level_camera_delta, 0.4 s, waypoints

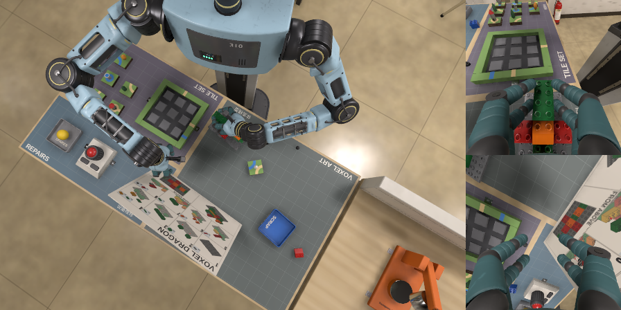R -249 958 122, 0 100 0, -7 0 -100, 46, tips 19 -31 131, 19 31 131, -19 31 131, -19 -31 131. L -59 1022 305, -59 64 49, 64 0 77, 22, tips 19 19 131, 19 -19 131, -19 -21 131, -19 21 132. Base. Camera 1115, -1 99 15, 100 1 0

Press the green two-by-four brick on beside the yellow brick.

R501500500500500500501i500500500m500499500r500500500 L499502501500500500524t500512500i500487500m500509494r500489493 B500500500
